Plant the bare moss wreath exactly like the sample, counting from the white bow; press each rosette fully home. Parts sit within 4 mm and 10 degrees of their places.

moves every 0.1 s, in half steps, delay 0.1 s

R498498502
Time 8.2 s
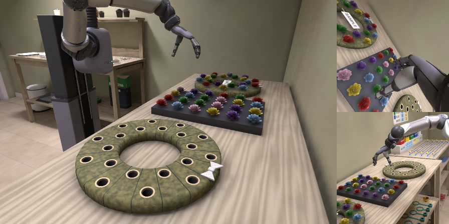C524 R521530458500600500597500477080t513490603i518589604m503590605r489590602e432481426

B499499502
B497496507
B494491515
B491486524
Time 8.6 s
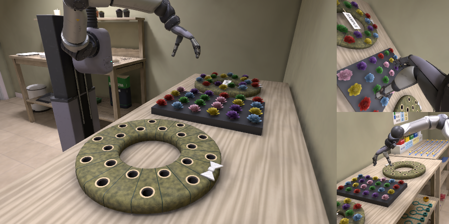C524 R521530459500600500598500478080t513490603i518589604m503590605r489590602e432481426

R498498500 B488481532
B486477539
B483473546
B481470552
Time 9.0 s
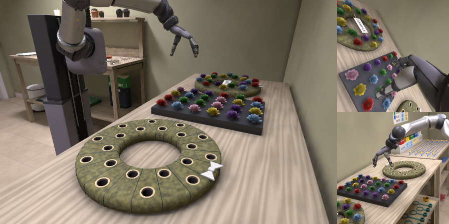C524 R519530464500600500599500487080t513490603i518589604m503590605r489590602e433481423

B479466559
B478462564
B476458570
B474456574
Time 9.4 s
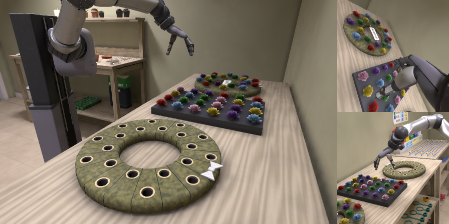C524 R515530472500600500600500502080t513490603i518589604m503590605r489590602e437481419

B472454578
B472452582
B471449585
B471448586
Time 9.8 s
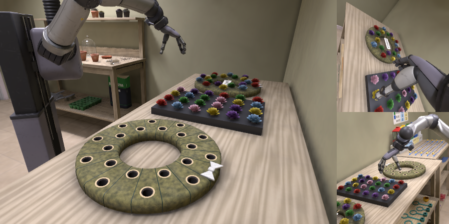C524 R506530485500600500596500528080t513490603i518589604m503590605r489590602e444481414

B470448587
B470448588
B470448588
B471448586
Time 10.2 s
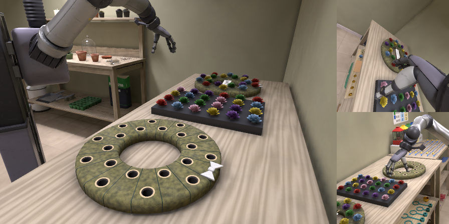C524 R495530494500600500586500551080t513490603i518589604m503590605r489590602e452481410

B471450584
B472451582
B473453579
B474455575
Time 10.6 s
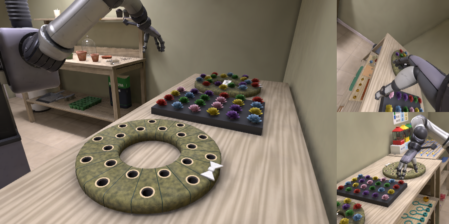C524 R483530500500600500571500570080t513490603i518589604m503590605r489590602e461481408

B475459570
B477462565
B479465559
B481469553
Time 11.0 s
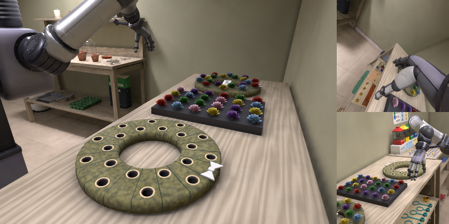C524 R471530503500600500556500583080t513490603i518589604m503590605r489590602e469481408

B483473547
B486477540
B488481532
B491486524
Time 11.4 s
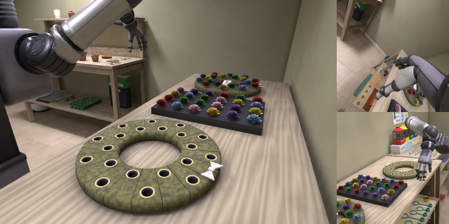C524 R464530503500600500545500589080t513490603i518589604m503590605r489590602e474481410

B494491517
B497495509
hold
hold
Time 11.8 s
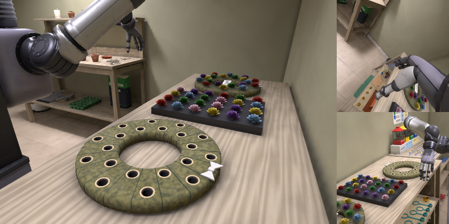C524 R461530503500600500541500591080t513490603i518589604m503590605r489590602e476481410

hold
hold
R498492498
R498478500e500482500
R498460500e500464500
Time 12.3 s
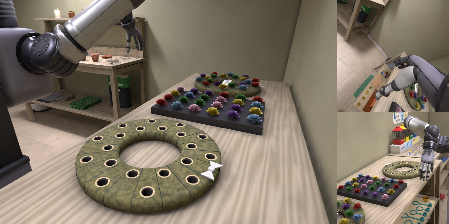C524 R461530504500600500541500591080t513490603i518589604m503590605r489590602e476481410

R496448501e500450500
R496448499e500448500
R498458498e500454500
hold
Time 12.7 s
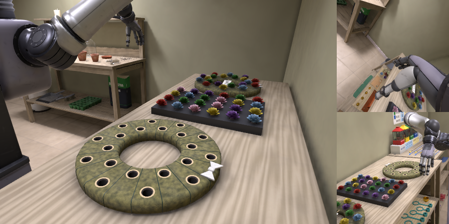C524 R461522504500600500541500591080t513490603i518589604m503590605r489590602e476474410

hold
hold
hold
hold
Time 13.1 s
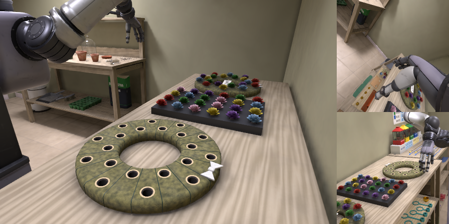C524 R462520503500600500541500591080t513490603i518589604m503590605r489590602e476470410

hold
Rr500498500
Ri501500500m501500500r500479500
Ri502500500r501454487
Rm502500500r502450465
Rr502467454
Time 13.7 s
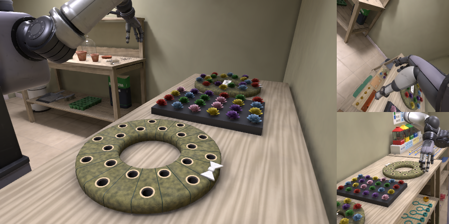C524 R462520503500600500541500591080t513490603i518589604m504590605r489577603e476470410

Rr501489469
Rr501499486
Rr500500496
hold
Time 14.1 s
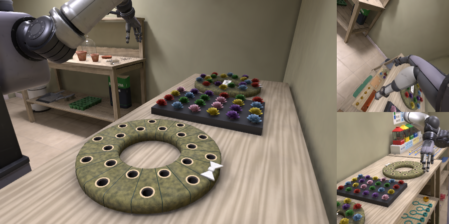C524 R461520503500600500541500591080t513489603i520589604m505590605r491534558e476470410

R496500501
R497502505500502500500r500500499
R498508509502506502500e489490507
R499512515504510501500e482482510
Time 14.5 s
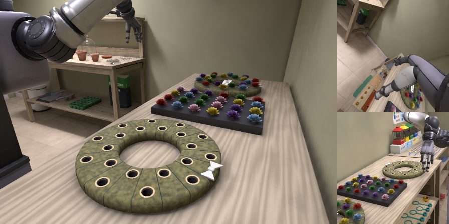C524 R461520504500600500542500591080t513489603i520589604m505590605r491534556e476470410

R502514518507512503500e474474512
R507516521507516503500e469470515
R515518523509520504500e461466517
R526516525513524503500e453464519
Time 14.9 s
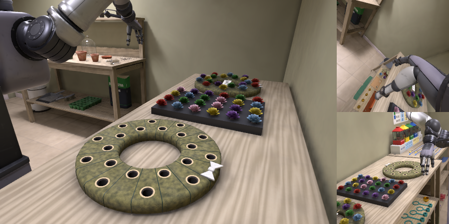C524 R462523507498600503549498587080t513489603i520589604m505590605r492534555e472466412

R537510527517528502500e445460519
R550502523520530499500e437458518
R569496517522532497500e430458518
R590490508523530493500e429462520
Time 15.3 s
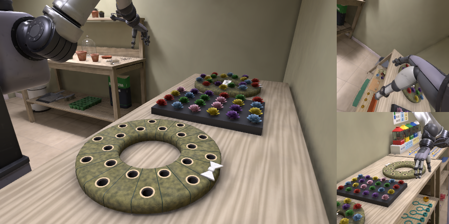C524 R468525511498599512560492579080t513489603i520589604m505590605r492534555e463460416

R612492495517526486500e430472524
R632502478507520478500e438482534
R654520457491512467500e449498546
R672538435471502455500e464514559
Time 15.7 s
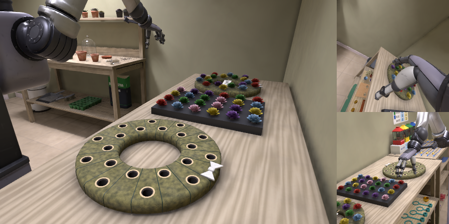C524 R490525511509597522572479566080t513489603i520589604m505590605r492534555e451455420

R685556411453490445500e477532571
R686560390438484442500e490546576
R683552375434482445500e501556576
R671534367444488453500
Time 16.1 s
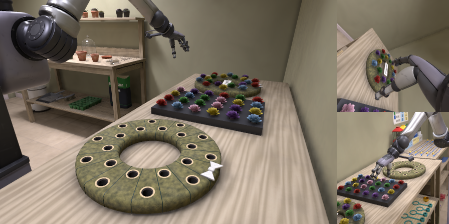C524 R523534495538593497561478576080t513489603i520589604m505590605r492534555e447459430

R658520364464496467500
R639512360488510484500e529566547
R618508352511522502500e540566534
R595504349526532517500e541564528
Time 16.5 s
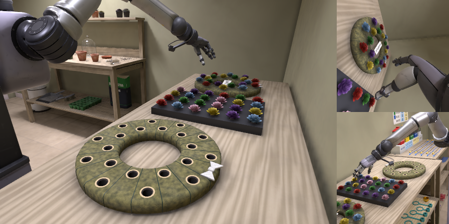C524 R548537474553583481556483581080t513489603i520589604m505590605r492534555e451469440

R569496353532540525500e546558514
R548492360534544531500e544552506
R530486368532546532500e541548501
R518482379529546530500e539546499
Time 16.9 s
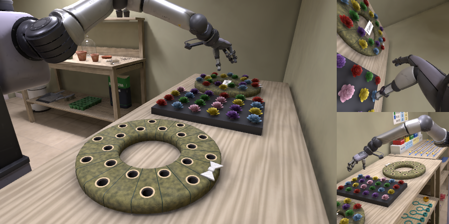C524 R561538449538591486574479565080t513489603i520589604m505590605r492534555e458479443

R506476390525546529500e533542499
R496472402521546528500e530538497
R491470414518546525500e526534496
R488470427513542522500e522532497
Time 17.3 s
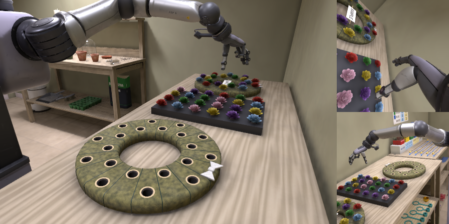C524 R563534428516599494593487536080t513489603i520589604m505590605r492534555e464486443

R486472438510540518500e520528496
R485474450508534517500e518524496
R485478460507530513500e514520497
R487480470506524509500e512518497
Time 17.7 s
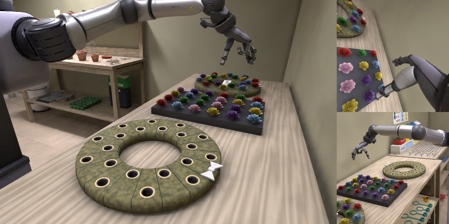C524 R560530418504600498599497513080t513489603i520589604m505590605r492534555e468491442

R491486479503516505500
R493490487501510504500
hold
hold
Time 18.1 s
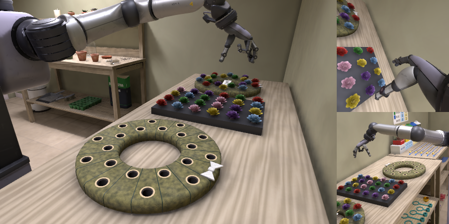C524 R559528414500600500600500503080t513489603i520589604m505590605r492534555e469493442

R498498500
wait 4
R496496501
hold
hold
R496496499
hold
hold
R494510508502498498500t500502501i500496501m500498500
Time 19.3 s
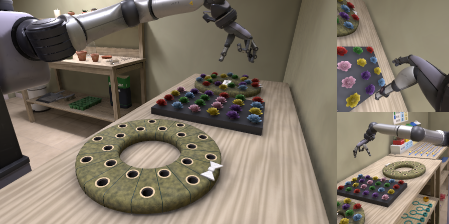C524 R559528414500600500600500503080t513489603i520589604m505590605r492534555e469493442

R491524514502496498500t500511501i500486501m500489500
R485544524500494498500t500511501m500488500
R481556533500492500500t500506500i500496500m500489500e483528524
R473570545500490500500t500504500i500498500m500495500e473534533
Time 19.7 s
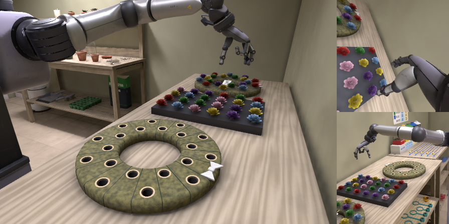C524 R558530416501600500600499505073t513496605i520579606m505583605r492534555e468494444

R468580557500486500500t500505501i500497500e467540536
R461588572500482500500t500518500i500489500m500493499r500500498
R455592584500480500500t500505500i500499500m500497500r500499500
R454590586500480500500t501515499i500495500m500492499r500500499
